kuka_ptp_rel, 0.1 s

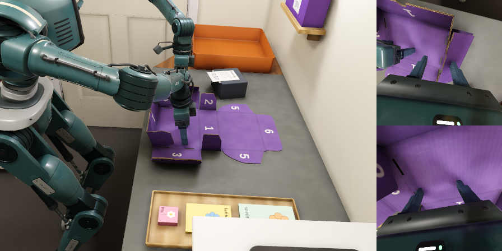R joints 82 20 -111 89 73 -65 79, 478 -67 16, 16 -1 -99, 6 100 0, 82. L joints 87 34 -101 97 92 -68 59, 461 96 102, -1 -18 -98, 5 98 -18, 57. Torso joints 395. Base. Camera 399 -955 738, 8 79 -61, 100 -5 7

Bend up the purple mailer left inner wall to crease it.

R: PTP_REL {A1 0.04, A2 0.01, A3 0.03, A4 0.03, A5 0.04, A6 -0.05, A7 -0.01}
R: GRIP(81.8)
L: PTP_REL {A1 0.63, A2 -2.33, A3 -0.73, A4 -0.79, A5 0.28, A6 0.50, A7 1.49}
L: GRIP(56.2)
